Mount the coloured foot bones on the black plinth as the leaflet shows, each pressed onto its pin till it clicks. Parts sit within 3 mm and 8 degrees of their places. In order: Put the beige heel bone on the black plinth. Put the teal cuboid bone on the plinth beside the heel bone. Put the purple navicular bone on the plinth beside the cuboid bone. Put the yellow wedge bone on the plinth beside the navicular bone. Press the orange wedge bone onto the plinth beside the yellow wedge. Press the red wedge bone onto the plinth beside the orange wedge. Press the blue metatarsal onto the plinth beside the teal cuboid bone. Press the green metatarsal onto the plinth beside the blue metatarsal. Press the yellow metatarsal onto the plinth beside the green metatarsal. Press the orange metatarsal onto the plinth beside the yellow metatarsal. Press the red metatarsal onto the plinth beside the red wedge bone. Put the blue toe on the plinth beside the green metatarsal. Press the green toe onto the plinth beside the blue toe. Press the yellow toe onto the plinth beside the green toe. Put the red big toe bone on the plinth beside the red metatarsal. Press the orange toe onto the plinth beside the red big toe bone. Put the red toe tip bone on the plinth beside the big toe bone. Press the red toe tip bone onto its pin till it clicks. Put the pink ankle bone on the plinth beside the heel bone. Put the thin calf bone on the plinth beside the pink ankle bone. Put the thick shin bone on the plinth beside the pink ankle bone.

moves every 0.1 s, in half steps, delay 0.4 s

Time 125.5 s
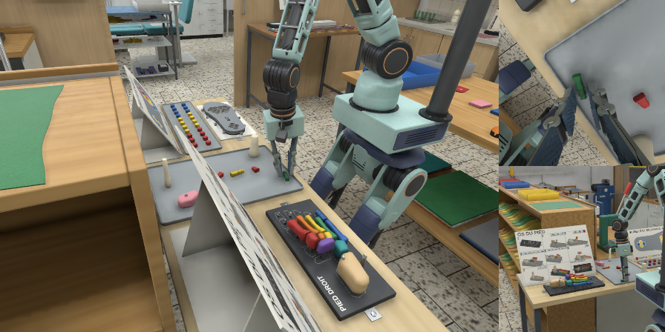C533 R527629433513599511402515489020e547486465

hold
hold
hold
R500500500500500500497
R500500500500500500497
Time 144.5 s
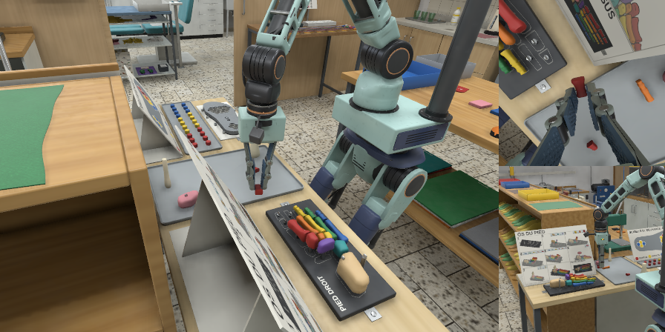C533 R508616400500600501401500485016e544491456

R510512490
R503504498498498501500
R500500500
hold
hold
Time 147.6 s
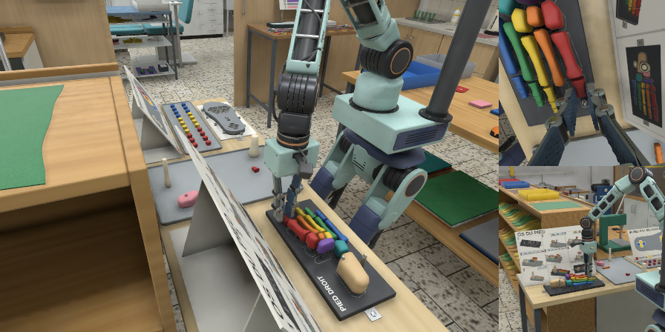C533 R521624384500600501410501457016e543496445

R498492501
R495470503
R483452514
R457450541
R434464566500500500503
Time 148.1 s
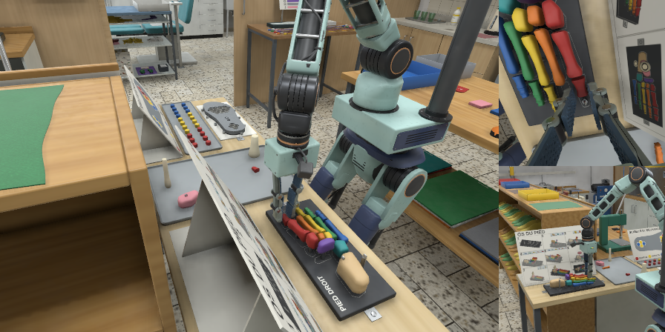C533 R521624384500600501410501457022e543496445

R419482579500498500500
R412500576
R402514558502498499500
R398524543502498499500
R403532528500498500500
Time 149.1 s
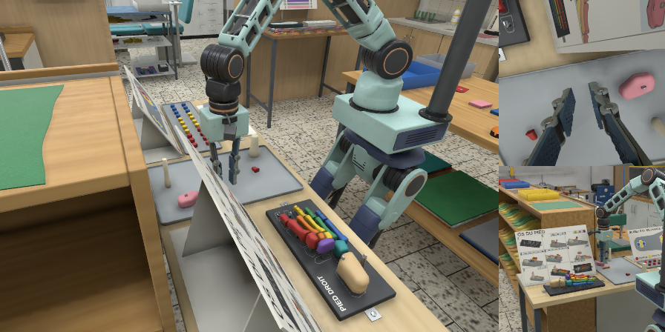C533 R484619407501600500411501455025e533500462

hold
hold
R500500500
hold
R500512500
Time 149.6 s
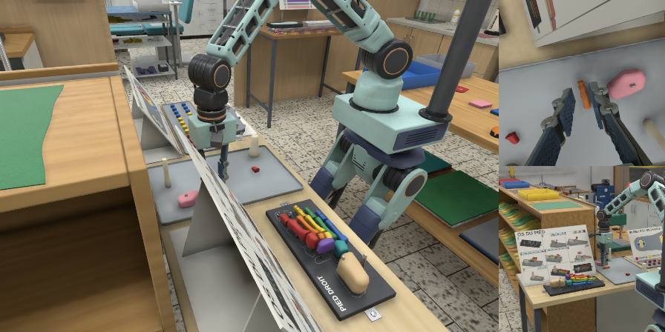C533 R479623408501600500411501455025e529505461

R502524499
R502526499
R499520498
R498514501
hold
hold
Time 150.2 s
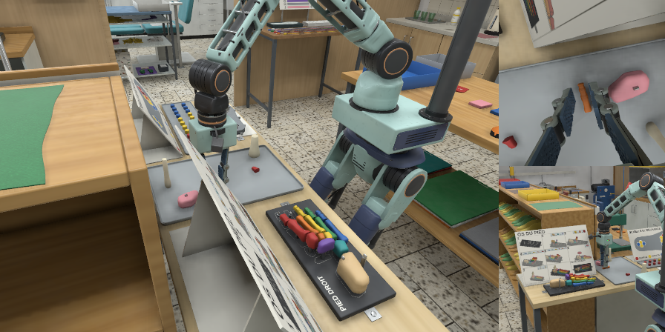C533 R480627408501600500411501455025e528506461

R500500500500500500483
hold
hold
hold
hold
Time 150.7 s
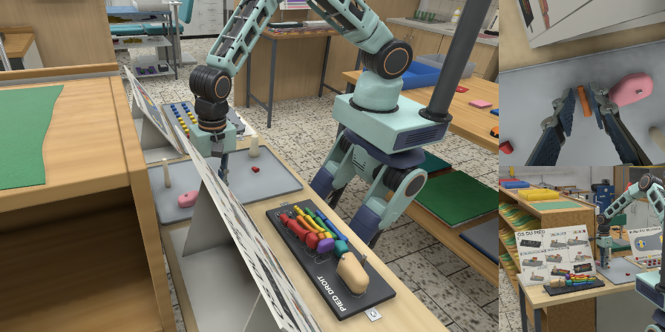C533 R479629408501600500411501455025e527508460

hold
R500500500500500500497
R500500500500500500497
R500500500500500500497
R500500500500500500497
R500500500500500500497
R500500500500500500497
R500500500500500500497
R500500500500500500497
R500500500500500500497
R500500500500500500497
R500498500500500500497
R507492500500510500497
R517486497500526500497
R531482494500548500500
R542482489500570500500
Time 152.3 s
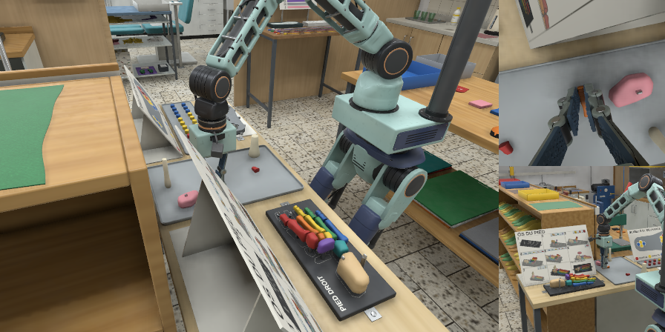C533 R479629408501600500411501455010e527508460

R550484487502582499500
R551484485502586499500
R550486483502588499500
R550486483500588500500
R550486483500590500500
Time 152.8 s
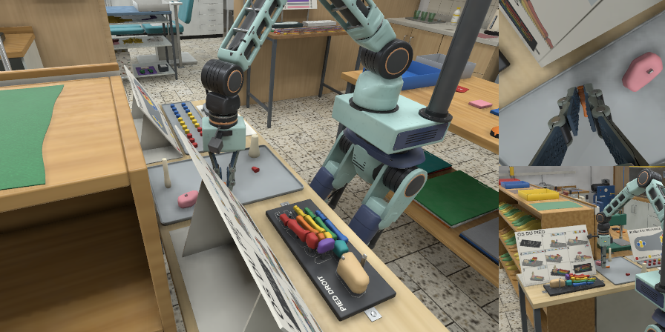C533 R487625406500600500400500496010e532502457

R550484483500590500500
R547484482500590500500
R545486481502588499500e539482480
R545488481501590497500
R543488482500588500500
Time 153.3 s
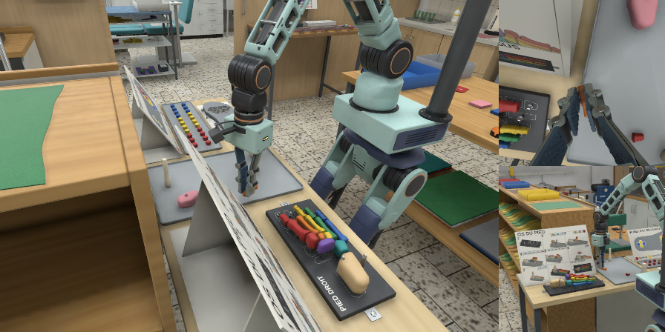C533 R501621402500600501431500572010e545493449

R542488481500590500500
R541488479500590500500
R540492482500590500500
R536494482500588500500
R530498485500584500500
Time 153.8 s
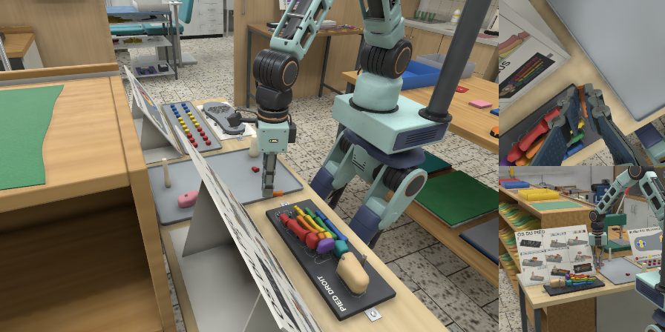C533 R513618397500600501507499600010e556488443

R525504488500574500500
R517510490500556500500
R510516494500536500497
R503514498500518500497
R501506502500506500497
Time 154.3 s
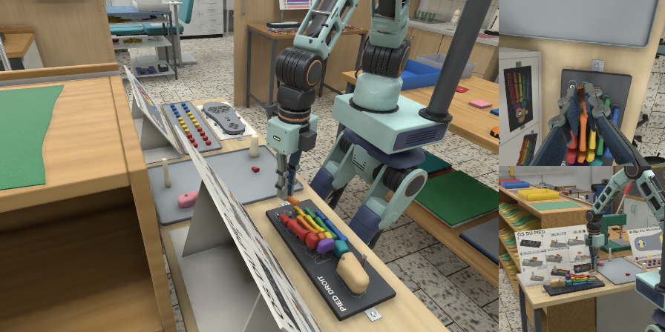C533 R522616392501600501578499563010e567486437

R500500500500500500497
hold
R500500500
hold
hold
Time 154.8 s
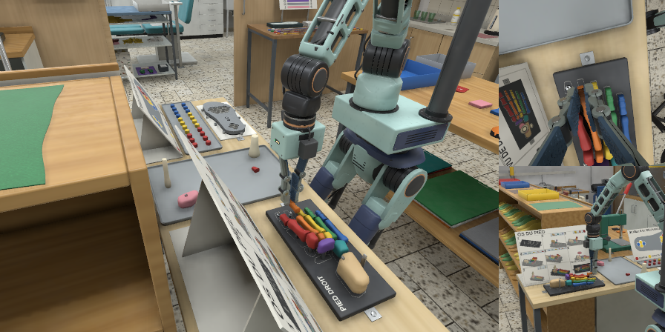C533 R524619391500600501590499543010e569486434

R498514501500502500500
R498528501
R498530501
R500520500500500500497
R500508500500500500497
R500502500500500500497
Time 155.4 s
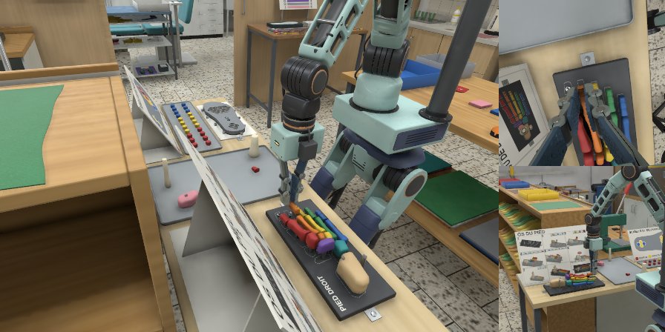C533 R524621391500600501591499542010e569487433

hold
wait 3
R500500500500500500510
R500500500500500500504
hold
hold
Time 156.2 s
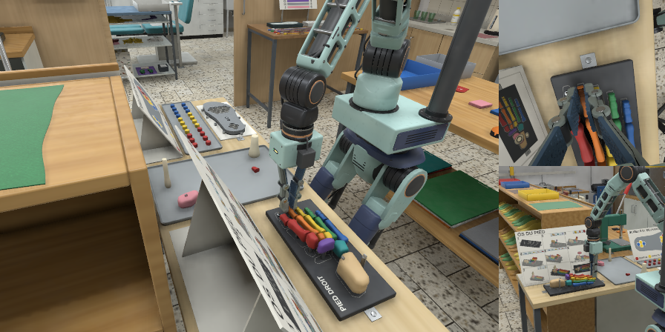C533 R524624391501600501591499542010e567489431

R501494502
R501486502
R502484499
R502490496
hold
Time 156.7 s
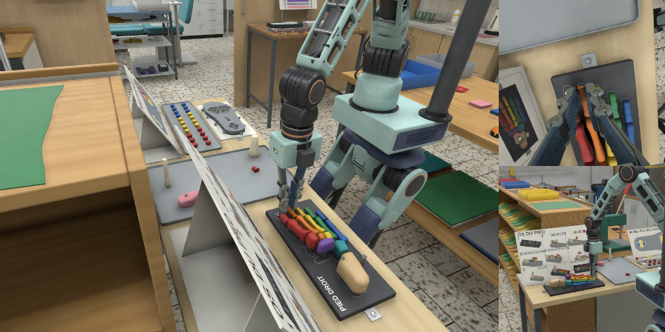C533 R524624391501600501591499542014e567489431

hold
R500500500500500500486
hold
hold
hold
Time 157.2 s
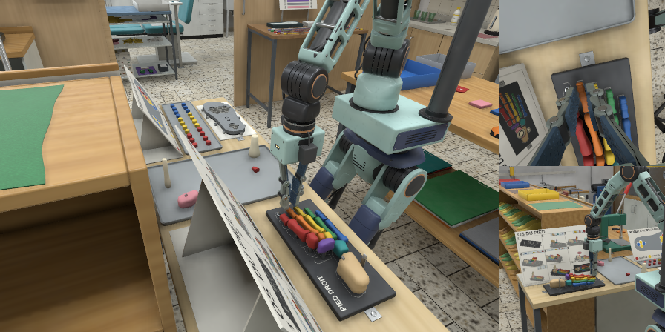C533 R524621391501600501591499542014e568488432

hold
R500510500
R500520500
R500526500
R500526500
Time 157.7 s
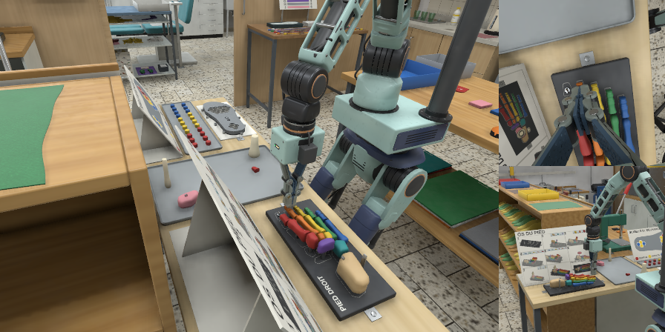C533 R524621391501600501591499542000e568488432

R500528500
hold
hold
R500506500
R497486506503498501500
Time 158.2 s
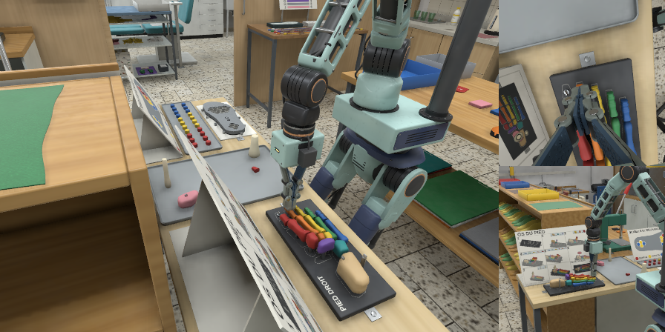C533 R525624391500600500591500542000e567489431

R486470536503484501500
R474462568500468500537
R466476586499454498500
R463490593500444500500
R463500593500440500500
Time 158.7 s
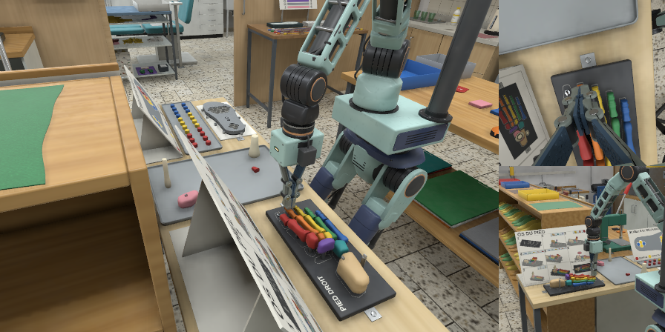C533 R524622392500600501590499544000e568488432

R465502592502438499500
R461506594502440499500
R460510592500444500500
R462516586500452500500
R466520573500462500500
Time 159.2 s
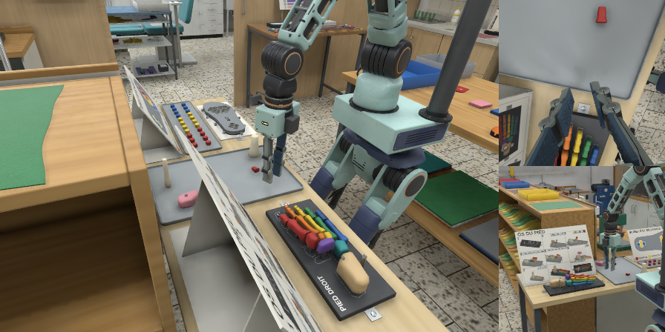C533 R515618416500600500559499581036e564482447

R476524551503476501500
R486522529503488501500
R494514510
hold
hold
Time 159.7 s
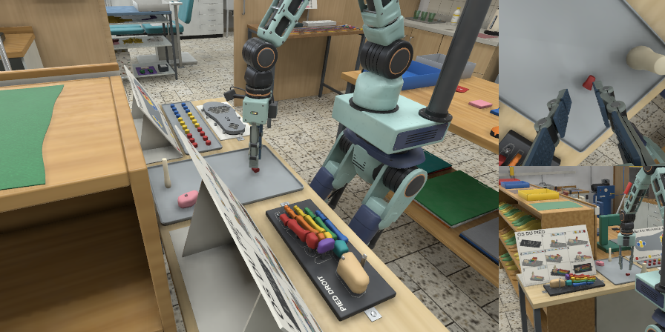C533 R506622438501600500519500598037e556482459

R500500500500500500500
hold
hold
R502514499
R502526499
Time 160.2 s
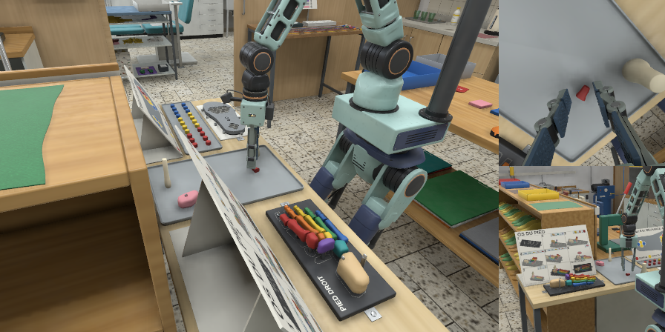C533 R504624440501600501516499599037e553484460

R500526500
R500518500
R500512500
hold
hold
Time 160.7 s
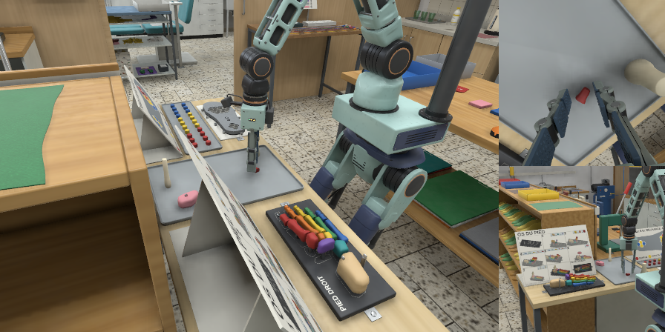C533 R505627440501600501516499599037e551485459

R500500500500500500480
R500500500
hold
hold
hold
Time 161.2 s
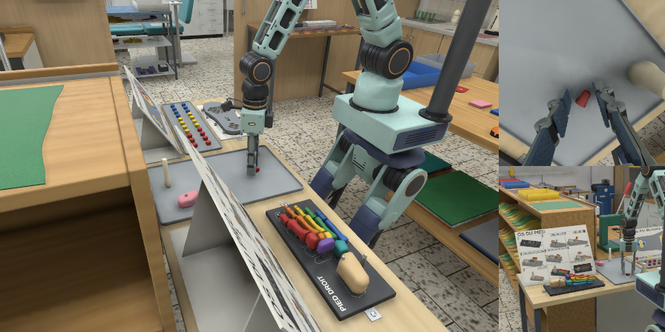C533 R505630440501600501516499599037e550486458

hold
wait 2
R505488485
R511478466500502500500
R519470436500508500500
R524470413500512500500
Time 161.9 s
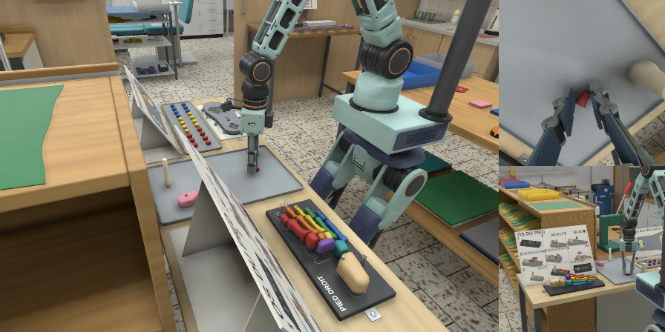C533 R505630440501600501516499599023e550486458

R524468397500514500500
R523470392500516500500e523500464
R524476389498516501500
R526486393498514501500
R526496397499510498500
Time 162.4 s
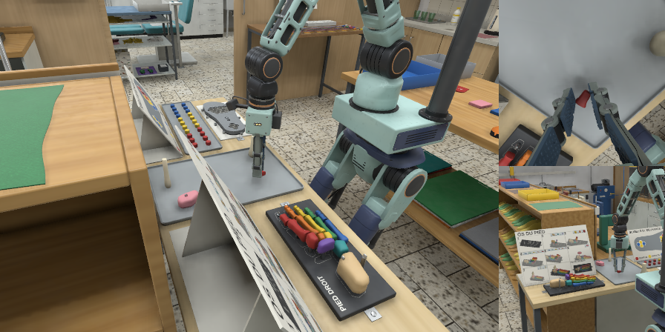C533 R509623425501600501522499598023e555484453

R523506411499508498500
R515514438
R510516465
R504510484
hold
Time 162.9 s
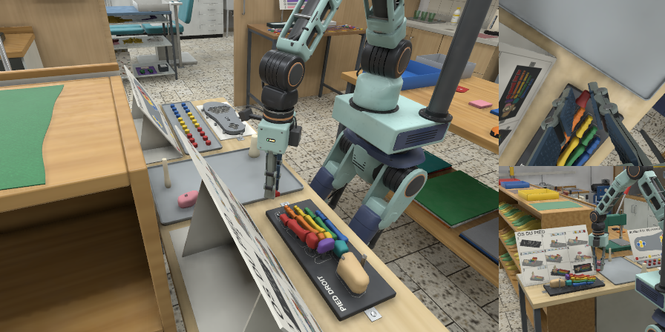C533 R515619396501600502534498594023e560487441

hold
hold
R500510500
R501518502500502500500
R500520500
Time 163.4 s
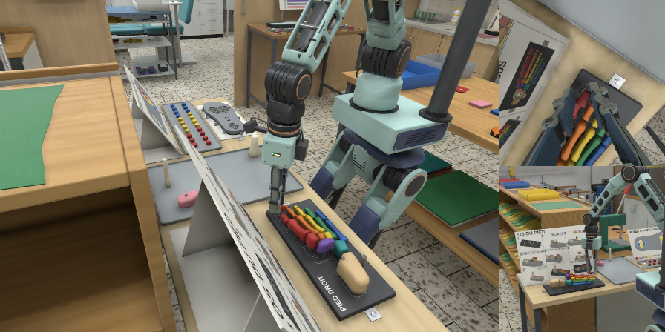C533 R517621389501600501535499594023e560490435

R500516500
hold
hold
R498500501
hold
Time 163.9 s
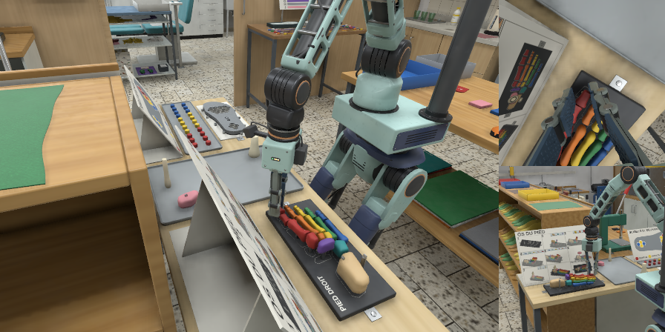C533 R517625389501600501536499593023e559492434

R500500500
hold
R500500500500500500510
R500500500500500500504
hold
hold
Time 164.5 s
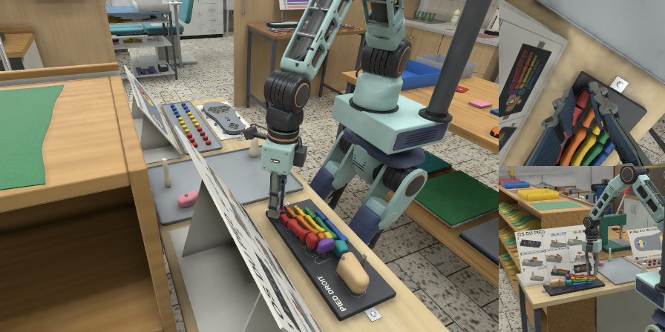C533 R517625389501600501536499593023e558492434

R500494500
R500480500
R501478506
R503490517
R502500520
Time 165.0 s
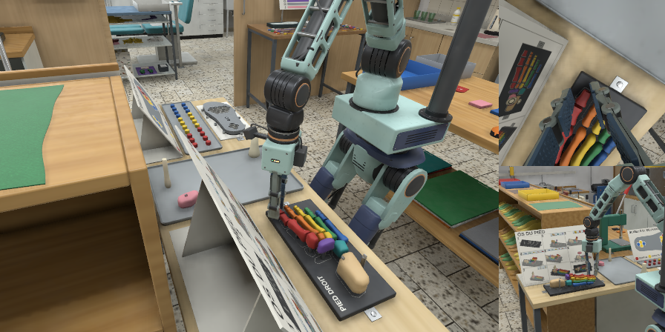C533 R517625389501600501536499593028e558492434

R502500511
hold
hold
R500500500500500500472
hold
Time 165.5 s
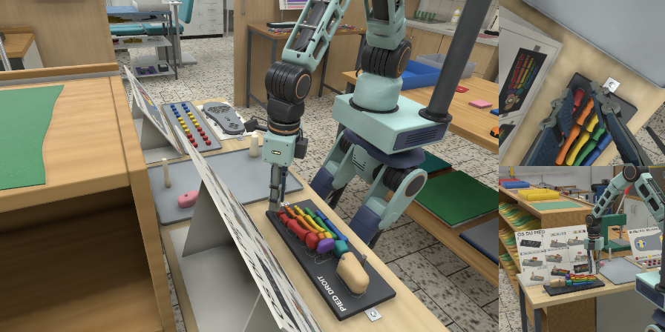C533 R517622392501600500536499593028e560489436

hold
hold
hold
hold
R500506500
R500516500
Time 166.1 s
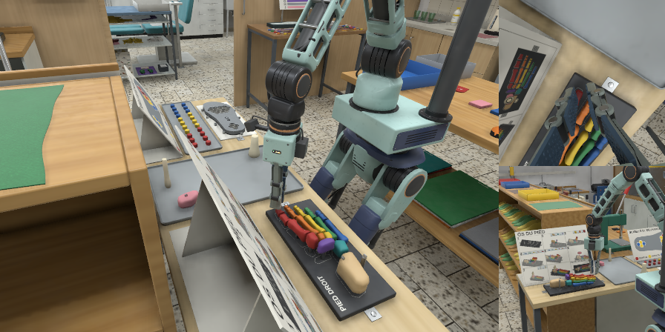C533 R517622392501600500536499593010e560489436

R500526500
R500528500
R500524500
R500524500
hold
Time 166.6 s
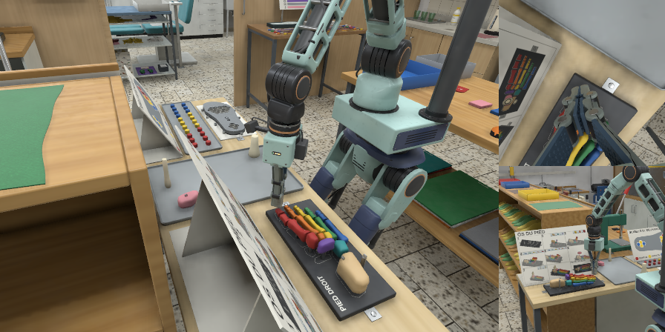C533 R518624392501600501536499593000e559490436

hold
R500504500
R495484503503498501500
R474464522503484501500
R450450542501470502540
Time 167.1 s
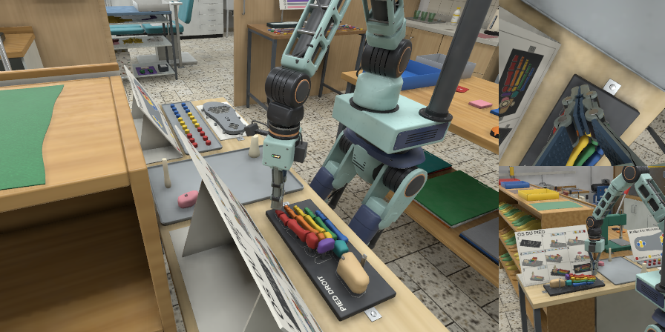C533 R518625392501600499536500593000e558491435

R437458555500456500540
R430466559500444500540
R425474550500438500540
R416476539500436500532
R408484521500440500500
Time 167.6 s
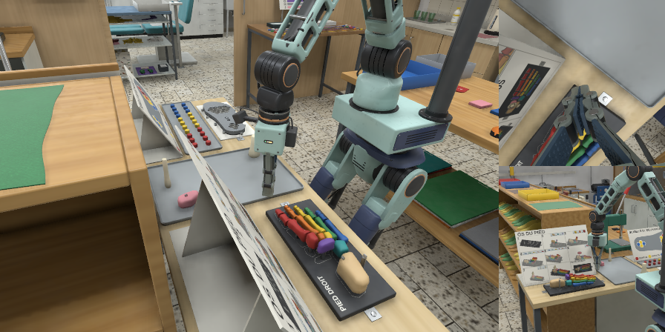C533 R510617398500600500521500598000e558488440

R400494507501444502500
R398508492501452502500
R399518482500462500500
R414532475500476500500
R431542477499486503500
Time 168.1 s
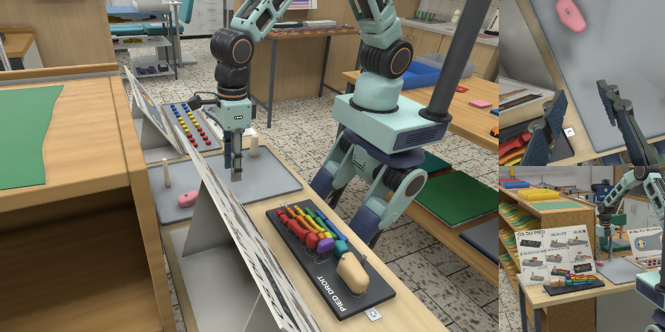C533 R488611408501600500465500594049e548490451

R459542484499494503500
R482534492
R495518496
R499506498
hold
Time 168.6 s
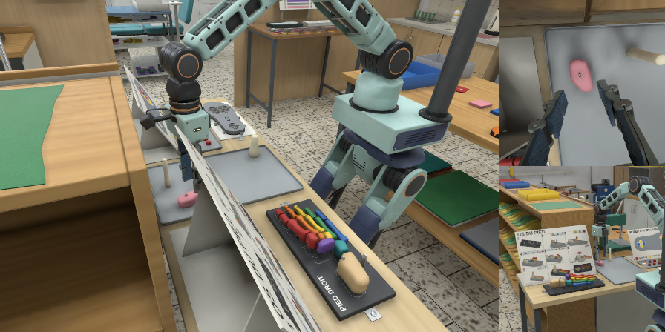C533 R465619404501600500442501581049e531508447

hold
R502514499
R502526499
R502528499
R500520500
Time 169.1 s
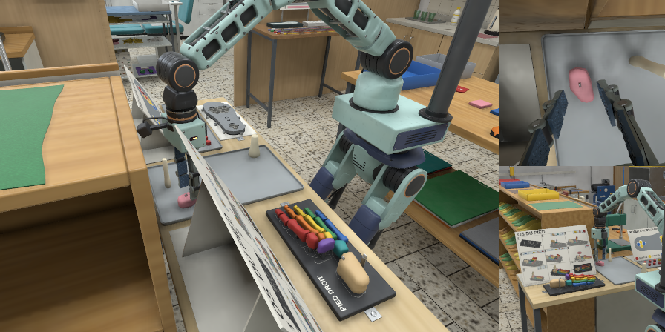C533 R464622403501600500442500581049e529512446

R500510500
R500504500
hold
R500502500500500500460
R500500500500500500460
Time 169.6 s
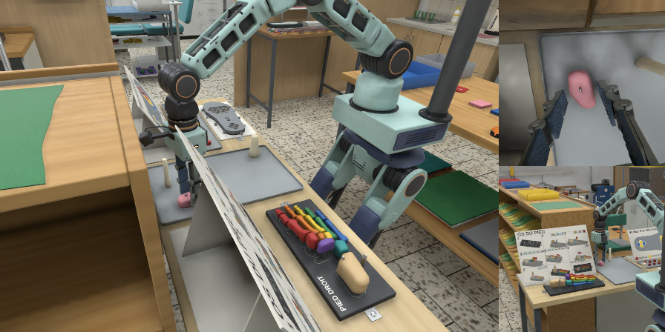C533 R464627403501600500442500581049e528514445

R500500500500500500460
R500500500500500500463
hold
hold
hold
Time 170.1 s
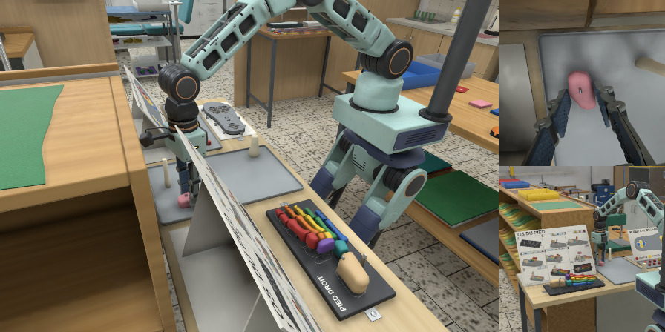C533 R464628403501600500442500581034e527514445

hold
R500478500
R503452501
R514420504
R530406508500498500500
R559408510500486500500
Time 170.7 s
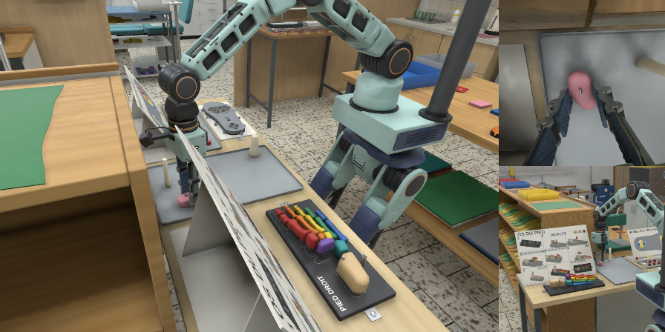C533 R464628403501600500442500581033e527514445

R586426509502474499500
R604446496502462499500
R610466483501452497500
R609484465501444497500
R606496451501440497500
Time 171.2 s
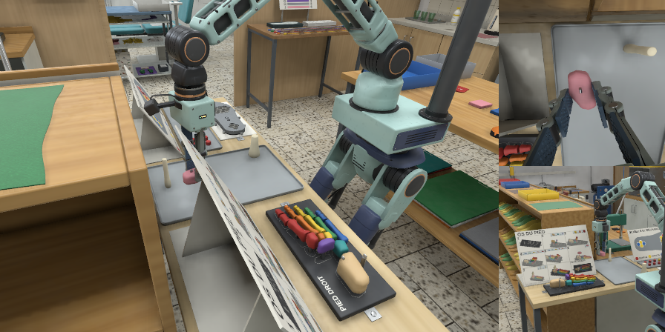C533 R471608404500600500439500579033e537500450

R601506435502440499500e521492488
R591510425502442499500
R585514419501444497500
R581516412499446498500
R577518410500448500500
